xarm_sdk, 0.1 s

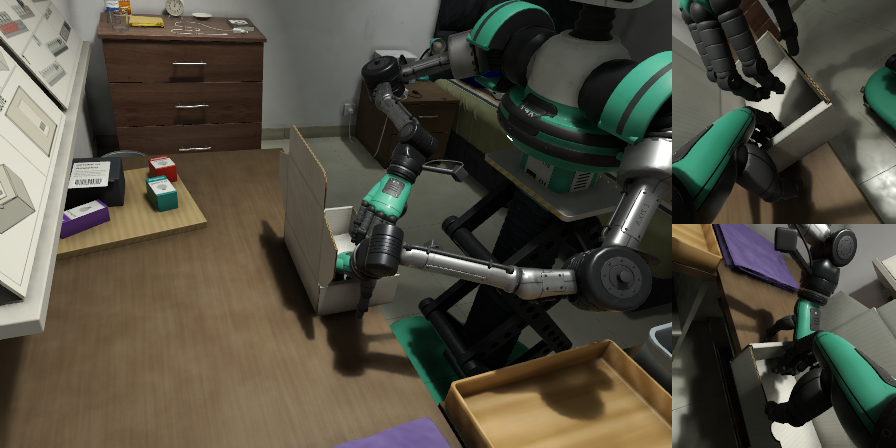R 428 46 859, 16 3 -99, 70 70 14, 53, tips 15 11 124, 21 74 126, 4 83 125, -12 83 121, -28 86 109. L 499 109 789, 0 2 -100, 3 100 2, 57, tips 14 -10 124, 21 -83 125, 4 -83 125, -12 -83 121, -28 -85 109. Base. Camera 822 692 1402, -34 -75 -56, -93 34 11
right.set_servo_cartesian([428.0, 46.4, 859.3, 172.2, 5.3, 134.2])
right.set_gripper_position(467)
right.move_thumb(14.6, 10.8, 124.0)
right.move_index(21.4, 74.4, 125.7)
right.move_middle(4.4, 82.7, 124.8)
right.move_ring(-12.1, 83.4, 121.3)
right.move_little(-27.7, 85.7, 109.4)
left.set_servo_cartesian([499.3, 109.4, 788.7, 179.0, 0.2, 178.2])
left.set_gripper_position(509)
left.move_thumb(14.4, -10.2, 124.2)
left.move_index(21.0, -82.6, 125.1)
left.move_middle(4.0, -82.6, 125.3)
left.move_ring(-12.4, -83.0, 121.4)
left.move_little(-27.6, -85.2, 109.0)
base.move(0.0, 0.0, 0.0)

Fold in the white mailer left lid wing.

right.set_servo_cartesian([446.4, -4.2, 860.4, 177.7, 3.4, 146.2])
right.set_gripper_position(497)
right.move_thumb(14.6, 10.9, 124.0)
right.move_index(20.7, 81.9, 125.0)
right.move_middle(4.4, 82.9, 124.8)
right.move_ring(-12.1, 83.5, 121.3)
left.set_servo_cartesian([499.0, 108.9, 788.1, 179.0, 0.1, 178.2])
left.set_gripper_position(507)
left.move_thumb(14.5, -10.3, 124.3)
left.move_index(20.9, -82.5, 125.0)
left.move_middle(4.0, -82.7, 125.2)
left.move_ring(-12.4, -83.2, 121.4)
left.move_little(-28.4, -85.2, 109.0)
base.move(-0.2, -0.1, 0.0)
